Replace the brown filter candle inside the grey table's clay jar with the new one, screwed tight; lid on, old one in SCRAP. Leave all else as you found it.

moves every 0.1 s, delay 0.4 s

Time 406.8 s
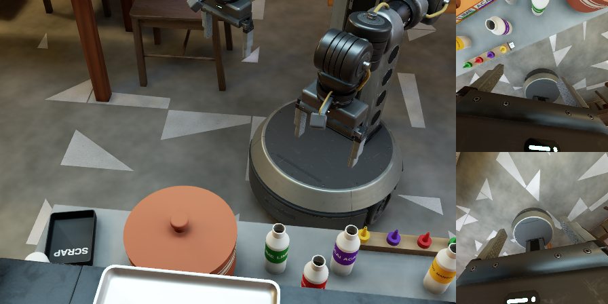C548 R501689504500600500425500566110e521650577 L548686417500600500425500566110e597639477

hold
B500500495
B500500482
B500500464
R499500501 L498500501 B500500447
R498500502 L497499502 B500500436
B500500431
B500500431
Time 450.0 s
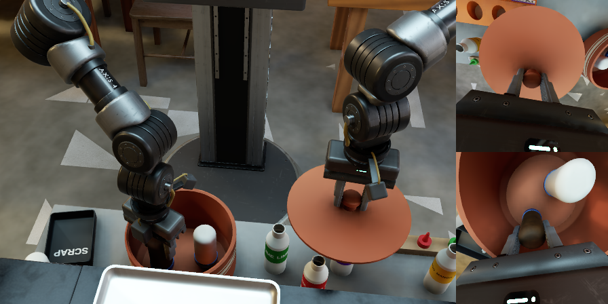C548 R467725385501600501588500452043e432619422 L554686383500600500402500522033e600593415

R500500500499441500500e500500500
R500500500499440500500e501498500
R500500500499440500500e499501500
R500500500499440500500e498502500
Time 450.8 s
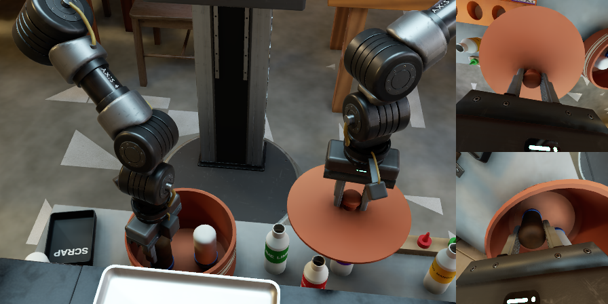C548 R467724385499600500540500592043e433619422 L554686383500600500402500522033e600593415

R501500501500453499500
R500500501500474499500
R500499501
R500497501
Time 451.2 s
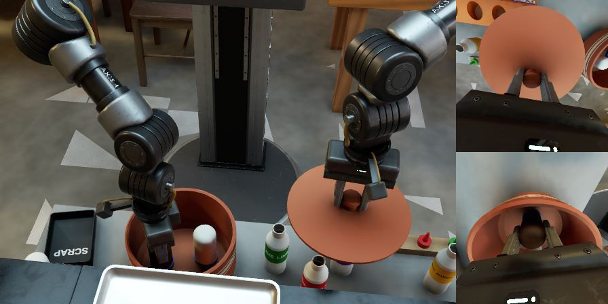C548 R467724385499600500459500591043e433618422 L554686383500600500402500522033e600593415

R500496501
hold
hold
hold
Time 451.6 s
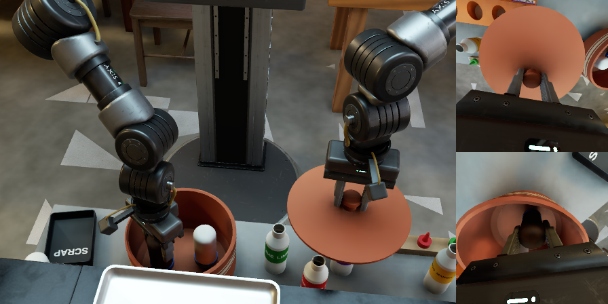C548 R467724385499600500431500573043e434616422 L554686383500600500402500522033e600593415

R501496501500500499510
R501496501500500499509
hold
hold
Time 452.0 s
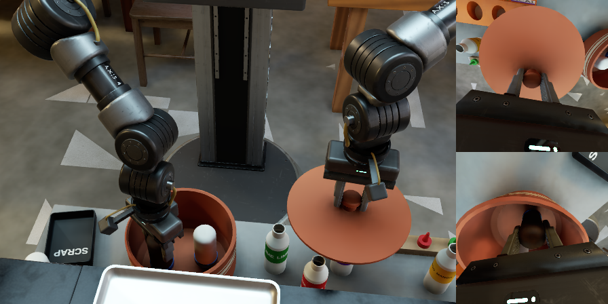C548 R467724385499600500431500573043e434616422 L554686383500600500402500522033e600593415

R499500501500513500500
R499500501500535500500
R499500501500552500500
R499500501500558500500
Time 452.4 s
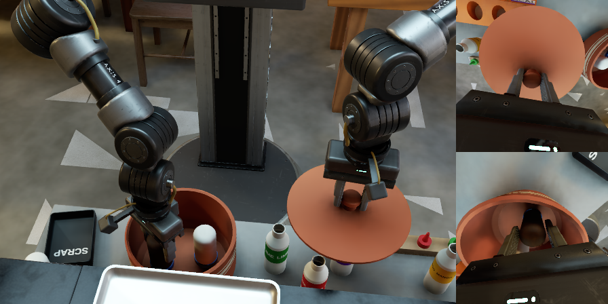C548 R468723385500600500431500573052e434615422 L554686383500600500402500522033e600593415

R499500501500560500500
R500500501500560500500
R500500500499560500500
R500500500499560500500
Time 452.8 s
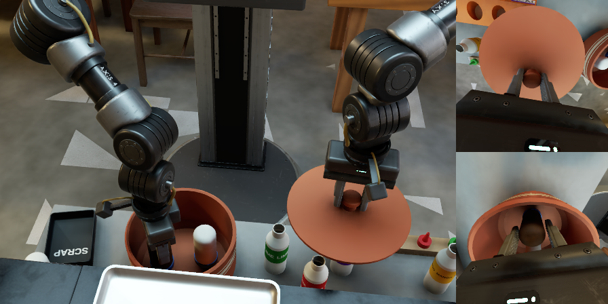C548 R467723385500600500475500597052e432618422 L554686383500600500402500522033e600593415

R500500501500560500500
R500500502500559499500
R499500501500560500500
R499500500500560500500
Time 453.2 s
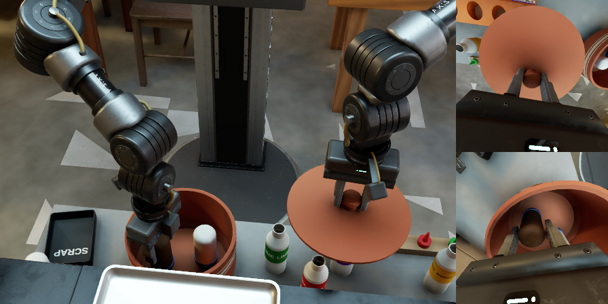C548 R467724385500600500555500583052e429624423 L554686383500600500402500522033e600593415

R500500501500560500500e499509502
R500500501499559500500
R500500501500559500500e501502500
R500500501500560500500e501497500
